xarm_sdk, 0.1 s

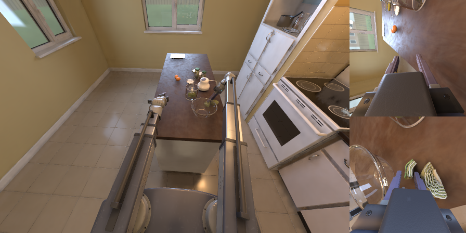R 835 -245 44, -21 49 -84, 60 -61 -51, 32. L 758 121 134, 88 -6 -47, -47 -20 -86, 45. Camera 40 5 706, 67 4 -74, 7 -100 0
right.set_servo_cartesian([834.7, -244.6, 43.6, -149.0, -9.5, 38.9])
right.set_gripper_position(341)
left.set_servo_cartesian([758.0, 121.0, 133.7, -118.5, -11.7, -87.5])
left.set_gripper_position(479)

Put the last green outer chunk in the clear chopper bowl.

right.set_servo_cartesian([834.4, -243.8, 42.3, -149.6, -8.8, 39.1])
right.set_gripper_position(86)
left.set_servo_cartesian([758.0, 120.9, 133.8, -118.6, -11.6, -87.5])
